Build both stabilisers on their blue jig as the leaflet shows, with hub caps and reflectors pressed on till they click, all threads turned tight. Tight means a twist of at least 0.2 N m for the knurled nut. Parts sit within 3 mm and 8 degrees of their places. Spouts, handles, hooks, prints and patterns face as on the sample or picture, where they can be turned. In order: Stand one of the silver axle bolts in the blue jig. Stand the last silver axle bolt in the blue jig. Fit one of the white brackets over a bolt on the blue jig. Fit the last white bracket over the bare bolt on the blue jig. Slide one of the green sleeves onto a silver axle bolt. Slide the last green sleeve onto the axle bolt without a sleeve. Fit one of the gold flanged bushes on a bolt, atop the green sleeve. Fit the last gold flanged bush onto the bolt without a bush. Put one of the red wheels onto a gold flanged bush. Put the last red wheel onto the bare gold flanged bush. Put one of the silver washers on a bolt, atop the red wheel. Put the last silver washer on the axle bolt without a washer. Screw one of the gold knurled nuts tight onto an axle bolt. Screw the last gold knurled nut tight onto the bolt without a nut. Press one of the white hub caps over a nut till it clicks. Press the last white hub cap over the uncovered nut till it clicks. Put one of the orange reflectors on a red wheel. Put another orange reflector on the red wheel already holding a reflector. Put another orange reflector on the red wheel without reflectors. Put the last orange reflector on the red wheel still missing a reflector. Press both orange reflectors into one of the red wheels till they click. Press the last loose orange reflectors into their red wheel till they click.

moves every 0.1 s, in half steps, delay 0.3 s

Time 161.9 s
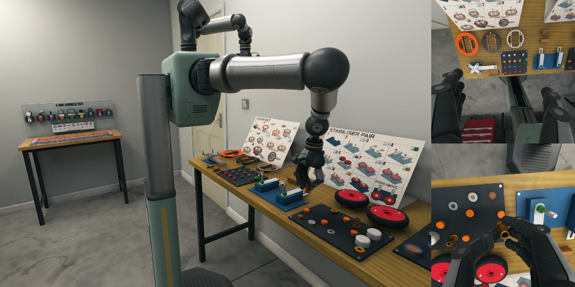C514 R582594454496600506451493587010t500487644i523507645m500515647r477509645e560492387 L539491586499600500535500406126t500576645i523426647m500426647r477426647e467420607

R442476587
R444476587
R442476587
R442478587e536480614
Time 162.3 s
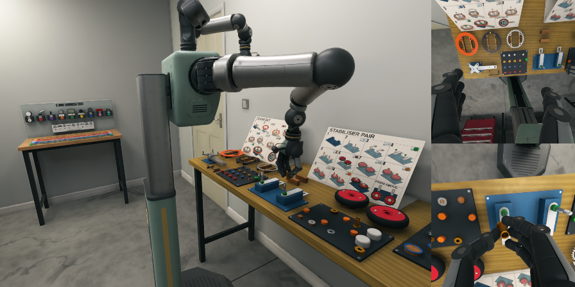C514 R569589473496600506451493587010t500487644i523507645m500515647r477509645e571490401 L539491586499600500535500406126t500576645i523426647m500426647r477426647e467420607

R445490583e529474617
R454504571e519486602
R470520545e509510565
R486528516
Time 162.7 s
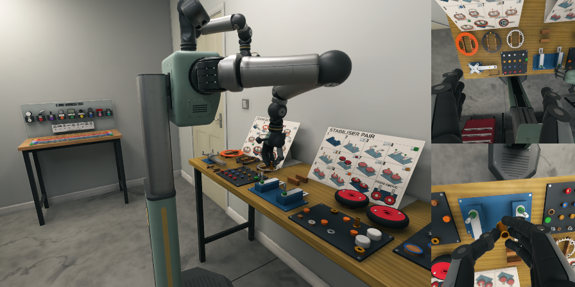C514 R557584493496600507451492587010t500487644i523507645m500515647r477509645e580488423 L539491586499600500535501406126t500576645i523426647m500426647r477426647e467420607

R496522501
R499510496
Rt500506498m500488495r500499500
hold
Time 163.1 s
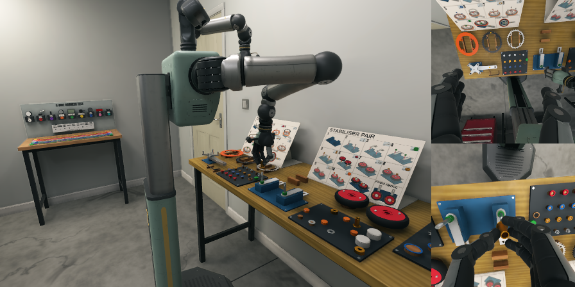C514 R551587504496600506451493587010t500487644i523507645m500515647r477509645e583488438 L539491587500600500535500406126t500576645i523426647m500426647r477426647e467420607

hold
R498512500507500505500
R498526498511500508500
R499534496507500507500
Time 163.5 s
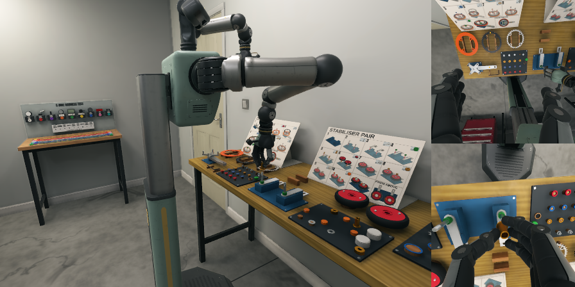C514 R551589504496600507451492587010t500487644i523507645m500514647r477509645e583489438 L539491586499600500535500406126t500576645i523426647m500426647r477426647e467420607

R500536498
R498538500
R496538501
R496530501
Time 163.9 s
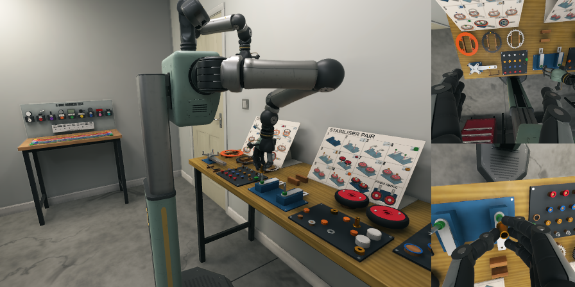C514 R551594504492599511451486586010t500487644i523507645m500514647r477508645e582494433 L539491586500600500535500406126t500576645i523426647m500426647r477426647e467420607

R498520500
R500510498
hold
hold
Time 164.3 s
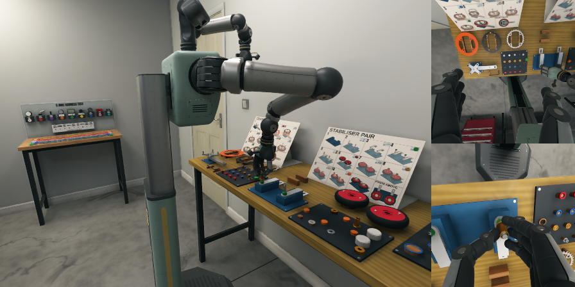C514 R550602504491599511451486586010t500487644i523507645m500514647r477508645e582500434 L539491586499600500535500406126t500576645i523426647m500426647r477426647e467420607

R498498500
Rt500505498m500491497
Rt500502499m500497499
R498496498t500499500m500501500
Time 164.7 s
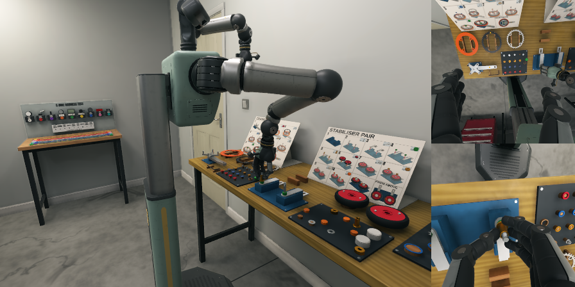C514 R551604504491599512451486586010t500487644i523507645m500514647r477508645e582501434 L539491586499600500535500406126t500576645i523426647m500426647r477426647e467420607

Ri500501500r500501500
Rt500499500i500502500m500501500r500502500
R498498500t500499500
Rt500497500i500504500m500503499r500504500
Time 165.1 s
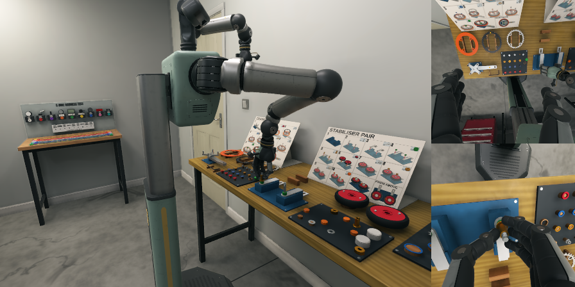C514 R551603504492599512451486586011t500486644i523507645m500515647r477508645e582501434 L539491586499600500535500406126t500576645i523426647m500426647r477426647e467420607

Rt500494500i500509501m500505499r500507501
Rt500494500i500509501m500504499r500508501
Ri500508501m500502500r500507501
Ri500505501r500505501
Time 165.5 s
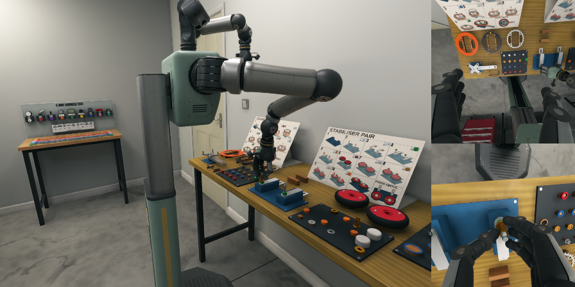C514 R551603504492599512451486586014t500484644i523509645m500516647r477510645e582500434 L539491586499600500535500406126t500576645i523426647m500426647r477426647e467420607

R498486498
R498468498
R503446493498500498500e505458493
R508430485e502446484
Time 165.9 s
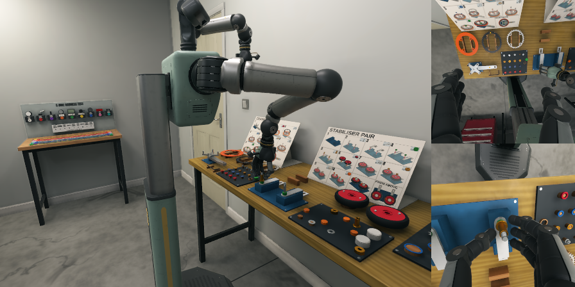C514 R551603504492599512451486586023t500479644i523518646m500520646r477518646e582500434 L539491586499600500535500406126t500576645i523426647m500426647r477426647e467420607

R527448464e493458452
R550482438
R564504422
R569508417498500498500
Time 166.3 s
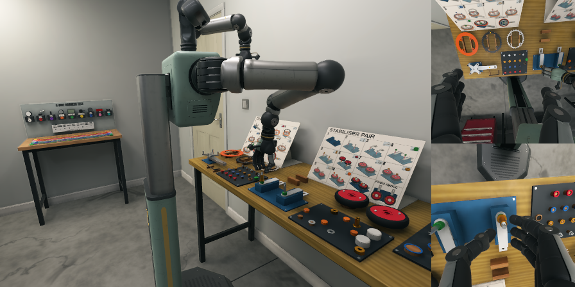C514 R552593503492599511451487586024t500479644i523519646m500520647r477519646e582493432 L539491586499600500535500406126t500576645i523426647m500426647r477426647e467420607

R567510420
R568510422e468494430
R566508424e467492440
R566508424498500498500e471498450
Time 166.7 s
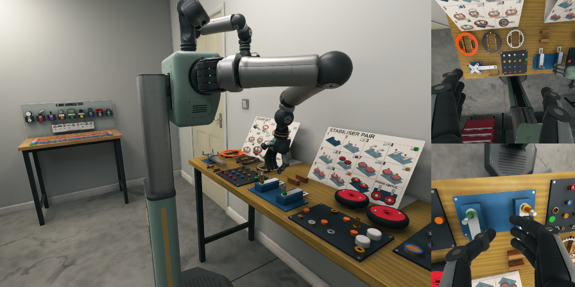C514 R565591488492599510451487586024t500479644i523519646m500520647r477519646e577490413 L539490586499600500535500406126t500576645i523426647m500426647r477426647e467420607

R566508422e472500458
R566508422e475498463
R566508424499500496500e476500471
R568510422497500496500e484502474
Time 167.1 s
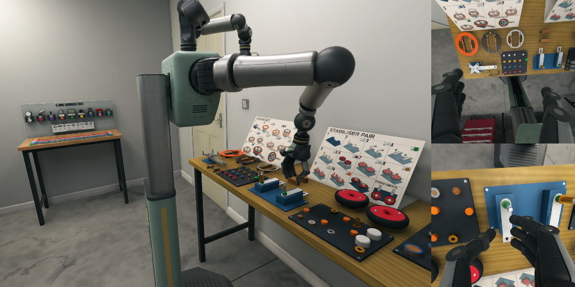C514 R580594470493599509451488586024t500479644i523519646m500520647r477519646e570489399 L539491586499600500535500406126t500576645i523426647m500426647r477426647e467420607

R568508422e488500486
R568508422
R566508424498500498500
R566508424
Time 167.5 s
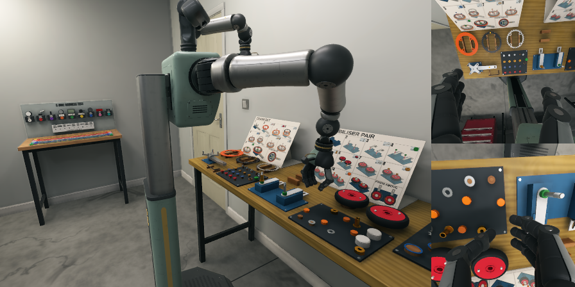C514 R595596453494599508451490586024t500479644i523519646m500520647r477519646e564489391 L539490586499600500535500406126t500576645i523426647m500426647r477426647e467420607

R561518429
R552530436497500496500
R535534459
R514534484
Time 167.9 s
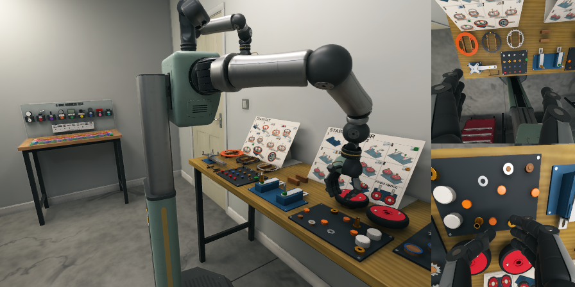C514 R610598435494600507450491586024t500479644i523519646m500520647r477519646e563490390 L539491586499600500535500406126t500576645i523426647m500426647r477426647e467420607

R502522500
R496510501498502498500
hold
hold
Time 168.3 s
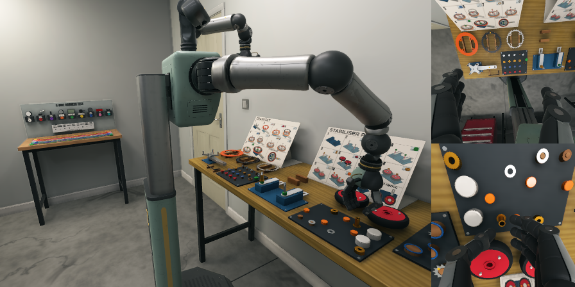C514 R618606425495600507450492586024t500479644i523519646m500520647r477519646e565493392 L539490586499600500535500406126t500576645i523426647m500426647r477426647e467420607

R498498502
hold
hold
hold
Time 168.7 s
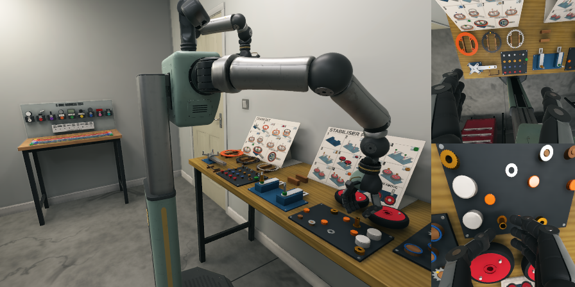C514 R618607425496600506451493587024t500478644i523519646m500520647r477519646e565494393 L539490586499600500535500406126t500576645i523426647m500426647r477426647e467420607

R496510501
R496524503i500499500m500498500r500499500e514506516
R496532503t500504500i500496500m500495500r500496500
R500532502
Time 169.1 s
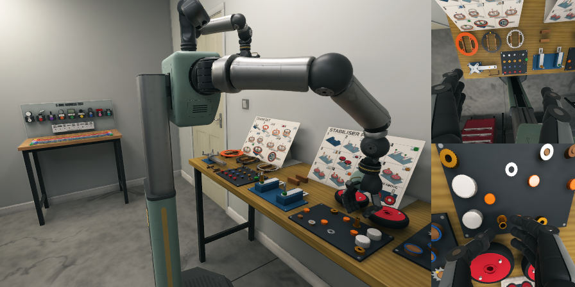C514 R618607425496600506451493587024t500479644i523519646m500520647r477519646e565494393 L539490586499600500535500406126t500576645i523426647m500426647r477426647e467420607

R498524500i500496500m500495500r500496500
R496510501t500504500i500496500m500495500r500496500
Ri500496500r500496500
Rt500504501
